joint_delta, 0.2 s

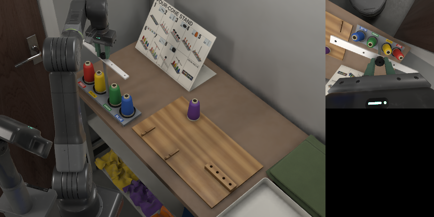R joints -17 33 64 0 82 -162, 603 98 263, 1 1 -100, 2 100 1, 26. Torso joints 418. Base. Camera -595 -490 1469, 63 18 -76, 28 -96 1

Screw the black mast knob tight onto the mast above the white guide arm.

R500502498500502500494 B500500500
